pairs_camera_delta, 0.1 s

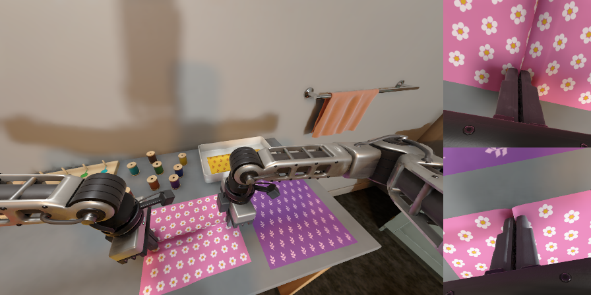R 24 207 418, -12 82 57, 28 57 -77, 2. L -173 241 372, 12 77 63, 28 58 -77, 2. Base. Camera 429, 0 -80 -60

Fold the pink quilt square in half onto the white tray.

R: position x=+0 y=+2 z=+2 rotation rx=-0.3 ry=+0.0 rz=+0.0 grip=-2 | L: position x=+0 y=+4 z=+2 rotation rx=-0.6 ry=-0.1 rz=+0.2 grip=-1 | base forward=+0 left=+0 turn_left=+0.0
